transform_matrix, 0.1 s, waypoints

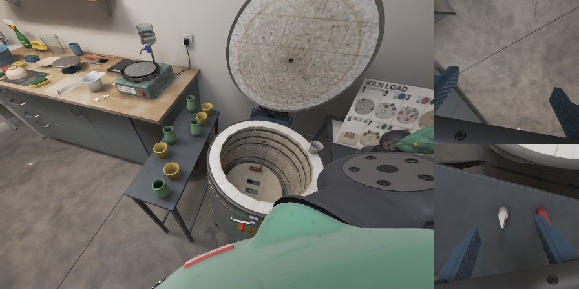R 139 -781 612, 0 0 -100, 94 -35 1, 66. L 591 692 1053, 0 0 -100, 0 100 0, 110. Base. Head -30 50. Camera 120 -38 1268, 55 -32 -77, -50 -87 0
right matrix: 0.348 0.938 0.004 0.139 0.938 -0.348 -0.003 -0.781 -0.001 0.005 -1.000 0.612; gripper: 0.066
left matrix: -1.000 -0.001 -0.002 0.591 -0.001 1.000 0.000 0.692 0.002 0.000 -1.000 1.053; gripper: 0.110
base: 0.000 0.000 0.000
head: -0.524 0.873

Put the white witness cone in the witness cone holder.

right matrix: 0.349 0.937 0.001 0.129 0.937 -0.349 -0.003 -0.785 -0.002 0.002 -1.000 0.611
left matrix: -1.000 -0.001 -0.001 0.592 -0.001 1.000 0.000 0.692 0.001 0.000 -1.000 1.053
head: -0.513 0.871
